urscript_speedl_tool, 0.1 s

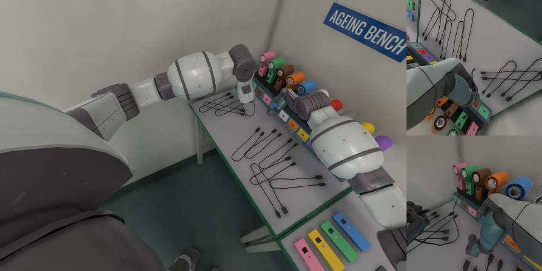R 331 628 602, -42 86 27, 54 0 84, 32, tips 24 22 137, 24 94 138, 9 54 93. L 191 579 657, 16 61 78, -39 -69 61, 0, tips 22 -46 153, 26 -69 155, 9 -56 79. Base. Camera 743, 0 82 57, 100 0 0

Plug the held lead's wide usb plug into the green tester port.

speedl(in_tool([0.000, 0.000, 0.000, 0.00, 0.00, 0.00]), a=5) # right
rq_move(186) # right
set_thumb([0.000, 0.000, 0.000]) # right
set_index([0.000, 0.000, 0.000]) # right
set_middle([0.000, 0.000, 0.000]) # right
speedl(in_tool([0.028, 0.061, -0.001, -0.48, -0.95, 0.92]), a=5) # left
rq_move(255) # left
set_thumb([0.000, 0.000, 0.000]) # left
set_index([0.000, 0.000, 0.000]) # left
set_middle([0.000, 0.000, 0.000]) # left
set_base([0.000, 0.000, 0.00])
